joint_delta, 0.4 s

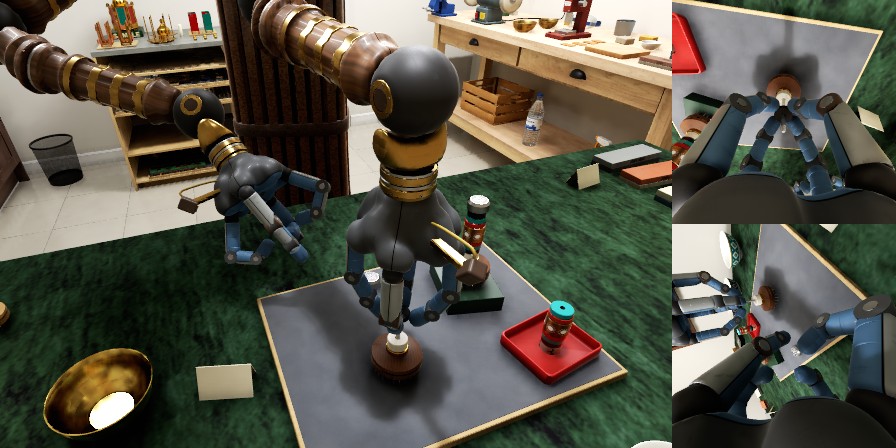R joints 33 71 -111 105 22 -36 -81, 721 106 123, 53 59 -62, -80 11 -58, 15, tips 0 0 178, 35 0 132, 0 34 132, -34 0 132. L joints -29 74 87 61 -74 -85 131, 852 249 125, 0 0 -100, 96 -29 0, 23, tips 0 21 179, 22 0 179, 0 -22 179, -21 0 179. Torso joints 420. Base. Camera 1256 190 527, -83 -4 -55, -2 100 -3

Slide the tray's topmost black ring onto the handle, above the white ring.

R500500500501500500500499i500500500m500500500r500500500 L509479518473508535510485t500499499i499500499m500502499r501500499 B500500500
